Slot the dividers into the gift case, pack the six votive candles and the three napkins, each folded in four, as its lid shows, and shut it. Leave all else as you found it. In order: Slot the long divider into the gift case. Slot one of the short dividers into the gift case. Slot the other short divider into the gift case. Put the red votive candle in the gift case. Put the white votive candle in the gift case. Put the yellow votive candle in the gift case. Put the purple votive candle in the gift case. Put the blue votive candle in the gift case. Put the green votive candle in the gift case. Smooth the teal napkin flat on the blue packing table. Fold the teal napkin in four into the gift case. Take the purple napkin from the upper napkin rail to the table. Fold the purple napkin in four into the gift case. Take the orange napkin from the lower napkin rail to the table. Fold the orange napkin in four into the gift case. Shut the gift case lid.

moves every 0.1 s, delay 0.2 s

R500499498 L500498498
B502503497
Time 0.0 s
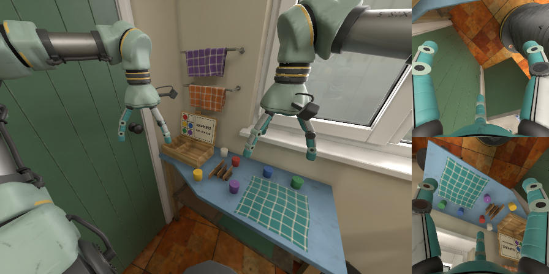C528 R539542321500600500417500556142t500418647i571541647m429541647e574501261 L452546346500600500583500444142t500582647i571459647m429459647e400496299 E534528

B509512489
B518524478
L499502504 B526535468
B533544460
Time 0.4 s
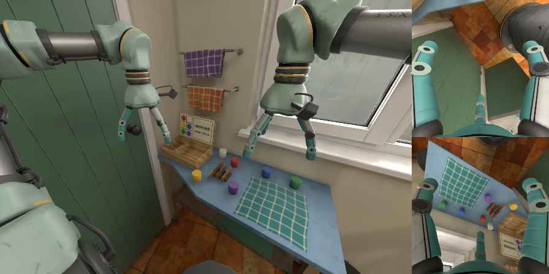C528 R539542322500600501417499556142t500418647i571541647m429541647e573501264 L452545346500600501583500444142t500582647i571459647m429459647e399497301 E534528

B538549455
B539551453
B538549454
B534545458
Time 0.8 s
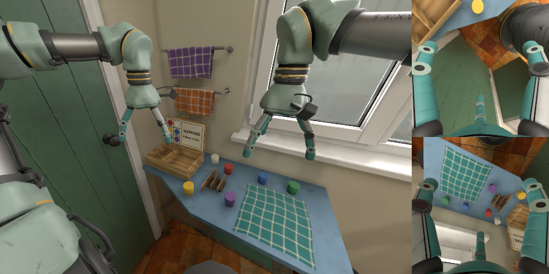C528 R539543321500600499417500556142t500418647i571541647m429541647e574501261 L452547346500600499583499444142t500582647i571459647m429459647e401497298 E534528

B529538465
B521528474
B512516485
hold
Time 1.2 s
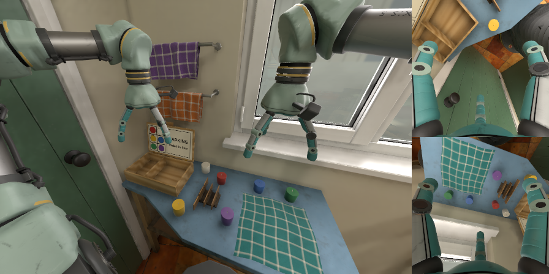C528 R540542320500600499417500556142t500418647i571541647m429541647e575500259 L452546345500600499583500444142t500582647i571459647m429459647e400496294 E534528

hold
hold
hold
hold
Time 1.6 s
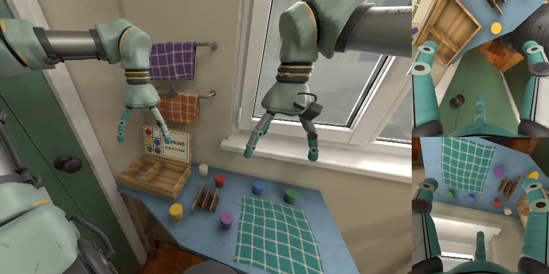C528 R540542320500600500417500556142t500418647i571541647m429541647e574500261 L452545345500600500583500444142t500582647i571459647m429459647e400496299 E534528

hold
hold
hold
hold
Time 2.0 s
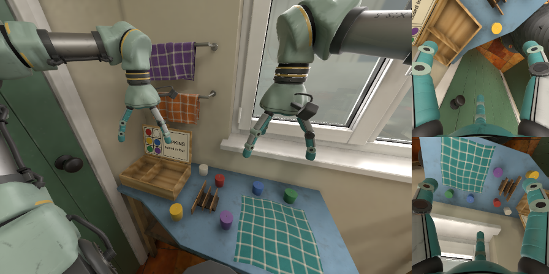C528 R539543321500600499417500556142t500418647i571541647m429541647e574501261 L452546346500600499583500444142t500582647i571459647m429459647e400497298 E534528

L501500498t500497501i496502502m504502502
R500500499 L502503500t500490503i487507504m513507504
L504507501500499500500t500495500i496502500m504502500
L506510500
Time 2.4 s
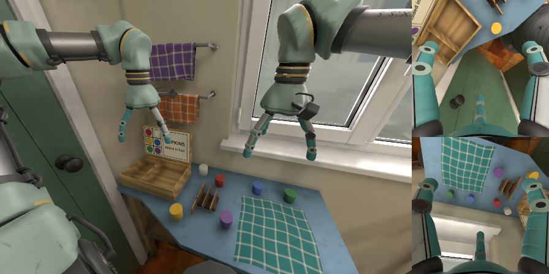C528 R539542321500600500417500556142t500418647i571541647m429541647e574501262 L452546346500600500583500444139t500578648i567461648m433461648e400497299 E534528

L508513499500498500500t500500498i502499497m498499497
L510515499t500498499i499501498m501501498
L511517499500498500500t500496499i497502499m503502499
L511518500500498500500t500495501i494504502m506504502
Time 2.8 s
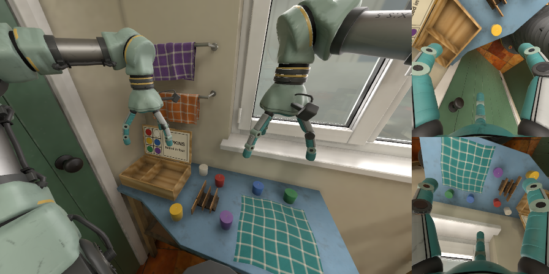C528 R539543321500600500417500556142t500418647i571541647m429541647e574501261 L454550346500600500584500445132t500575647i564463647m436463647e400498301 E534528

L511518501500498500500t500484502i481511503m519511503
L511518501500498500500t500497500i496502500m504502500
L511518500501498500500t500501499i500500498m500500498
L511518500501498500500t500504499i503498498m497498498
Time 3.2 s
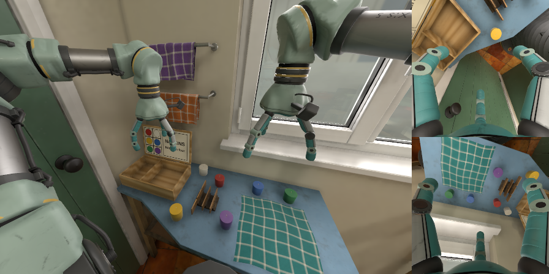C528 R539543321500600500417500556142t500418647i571541647m429541647e574501261 L457556347500600499585500447105t500563648i552470649m448470649e401500304 E534528

L512518500501498499500t500499499i500500499m500500499
L511518500500498499500t500494500i497502500m503502500
L511518500500498500500t500493500i495503500m505503500
L511518500500498500500t500486500i485509500m515509500
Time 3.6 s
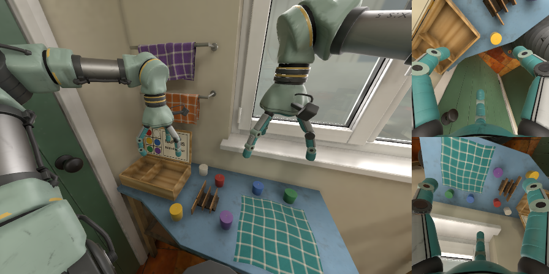C528 R539543321500600500417500556142t500418647i571541647m429541647e574501261 L460562347500600500586500449112t500566647i555468647m445468647e402501307 E534528

L512518500500498500500t500497500i497502500m503502500
L512518500500498500500t500500499i499501500m501501500
L511518500500498500500t500502500
L511518500500498500500t500498500i498501500m502501500
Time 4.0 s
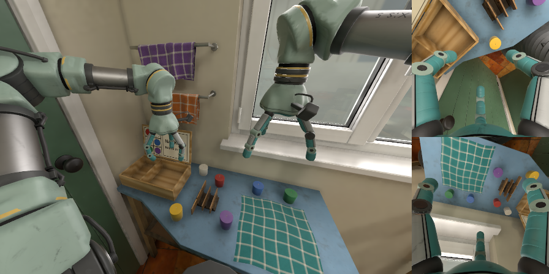C528 R539543321500600500417500556142t500418647i571541647m429541647e574501261 L464568348500600500587500451092t500556647i546474647m454474647e404503310 E534528

L511518500501498499500t500495501
L511518500501498499500t500495500i495502500m505502500
L511518500t500486499i483509498m517509498
L511518500500498500500t500497500i496502500m504502500
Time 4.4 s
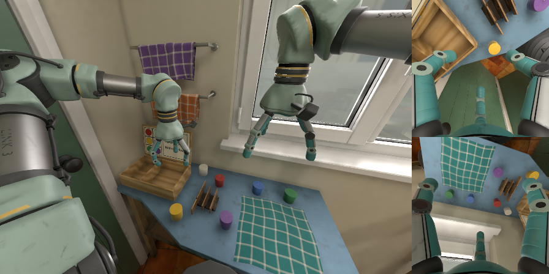C528 R539543321500600500417500556142t500418647i571541647m429541647e574501261 L468575348500600500588500453089t500554647i545474647m455474647e407505314 E534528

L511518500500498500500t500496500e510508514
L512518500500497500500t500497500i502499500m498499500
L512518500t500495499i494504499m506504499
L511518500500498500500t500497500i497502500m503502500
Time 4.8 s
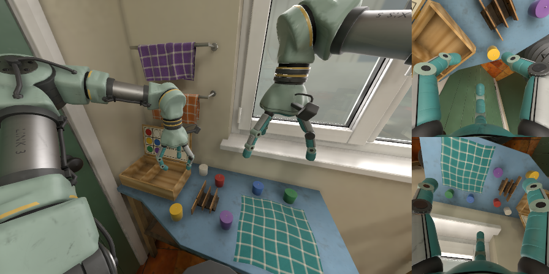C528 R539543321500600500417500556142t500418647i571541647m429541647e574501261 L471580349500600500589500454076t500547647i539477647m461477647e409506317 E534528

L511518500500498500500t500495499i494504499m506504499
L511518500t500486497i485509496m515509496
L511518500501498500500t500498500i499500500m501500500
L511518500501498500500t500493499i491505498m509505498
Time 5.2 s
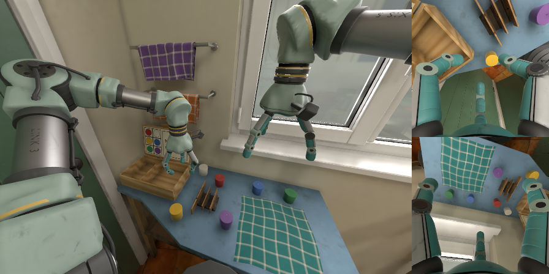C528 R539543321500600500417500556142t500418647i571541647m429541647e574501261 L474586349500600500590500457063t500541646i533481646m467481646e412508321 E534528

L511518500t500501502i504498502m496498502
L511518500500498499500t500496500i495503500m505503500
L512518500500498499500t500500501i502499502m498499502
L511518500500498499500t500496499i495503499m505503499
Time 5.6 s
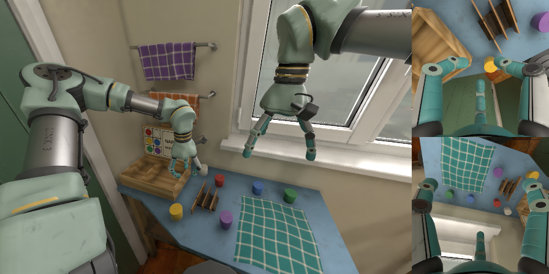C528 R539543321500600500417500556142t500418647i571541647m429541647e574501261 L478593350499600500591501459049t500534646i528484646m472484646e417510325 E534528

L511518500500498500500t500487496i484509494m516509494
L511518501500498500500t500497501i497502501m503502501
L511518501500498500500t500500502
L512518501501498500500t500501501i500500501m500500501
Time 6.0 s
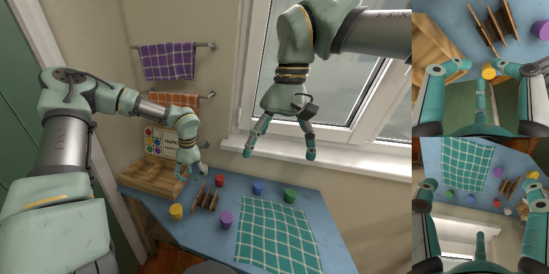C528 R539543321500600500417500556142t500418647i571541647m429541647e574501261 L481599350500600500592500461028t500525644i518490643m482490643e421512328 E534528

L511518500501498500500t500488496i485508493m515508493
L511518500501498500500t500496501i498501501m502501501
L511518500500498500500t500499502
L511518500500497500500t500503502i504498503m496498503
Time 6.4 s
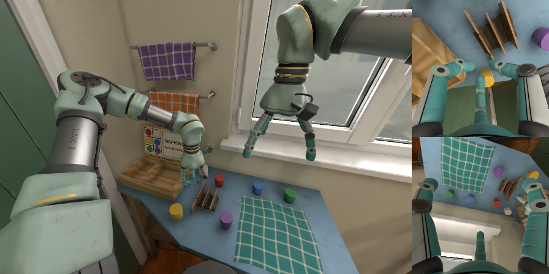C528 R539543321500600500417500556142t500418647i571541647m429541647e574501261 L484604351500600500593501462019t500522644i513492643m487492643e424513330 E534528

L510516500t500496499i495503498m505503498e512513511
L509514500t500499500i501499500m499499500e510512510
L507510499500499499500e508509507
L505507499t500501501e507506505
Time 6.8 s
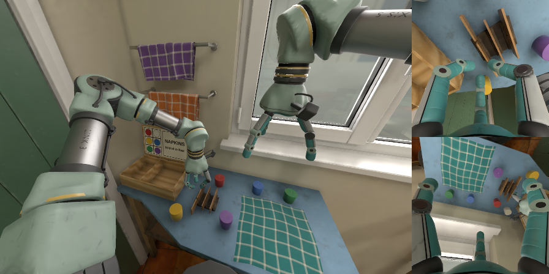C528 R539543321500600500417500556142t500418647i571541647m429541647e573501261 L488611351499600500594501465021t500521646i515491645m485491645e429517334 E534528

Li502499501m498499501e505504503
L502501499
hold
hold
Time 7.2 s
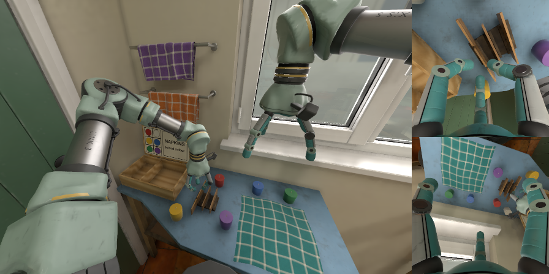C528 R539543321500600500417500556142t500418647i571541647m429541647e574501261 L489613351500600500594500465028t500522647i519489646m481489646e430518335 E534528

hold
hold
hold
L500498498
L500497497
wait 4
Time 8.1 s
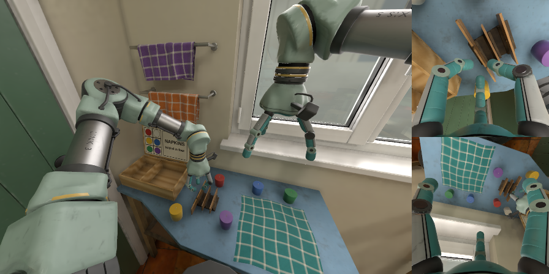C528 R539543321500600500417500556142t500418647i571541647m429541647e574501261 L489613351500600500594500465028t500522647i519489647m481489647e430518335 E534528

L500502499t500498499i497502499m503502499
L499507500t500492497i491506496m509506496
L499514500t500497499i497502499m503502499
L498520501t500490496i488507494m512507494
L498522500t500501502i502499502m498499502
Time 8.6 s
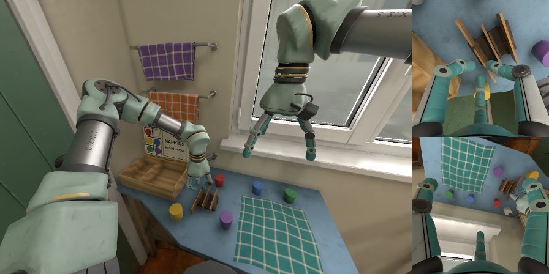C528 R539542321500600500417500556142t500418647i571541647m429541647e574501261 L489614351500600500594500465017t500518645i514492645m486492645e431518335 E534528

L499521500t500497499i495503498m505503498
L499518500t500505502i505497503m495497503
L500515499i505497502m495497502
L500511499t500503502i505497503
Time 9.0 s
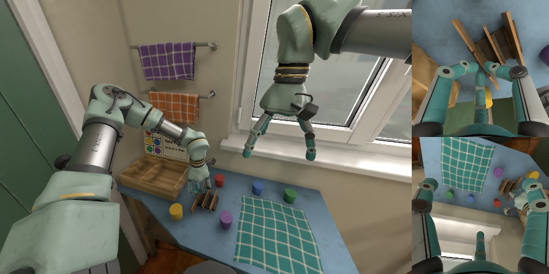C528 R539543321500600500417500556142t500418647i571541647m429541647e574500261 L489621352500600500594500465009t500515645i510494644m490494644e432521337 E534528

L500508499
hold
hold
hold
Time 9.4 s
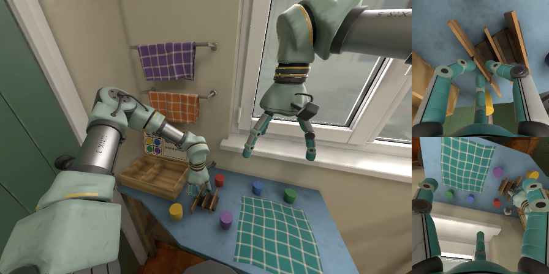C528 R539543321500600500417500556142t500418647i571541647m429541647e574500261 L488625352500600500594500465020t500518647i515491647m484491646e433524339 E534528

L500499498
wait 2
Lt500498500i498501500m502501501
Lt500496498i495503497m504502498
Lt500497500i497502500m502501500
Lt500496499i495503498m505503498
Lt500491496i488507494m512507494
